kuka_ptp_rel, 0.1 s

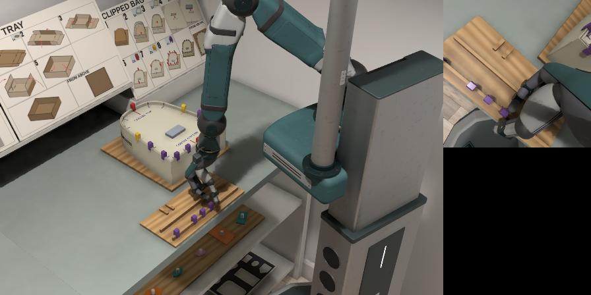R joints -55 43 132 -2 39, 231 297 840, -52 -7 -85, 81 27 -52, 16, tips 21 8 124, 20 38 112, 6 40 64. Torso joints 717. Base. Camera -830 993 1979, 65 -46 -60, -57 -82 1

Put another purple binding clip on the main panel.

PTP_REL {A1 -0.09, A2 0.81, A3 -0.34, A4 -0.47, A5 0.13}
GRIP(16.0)
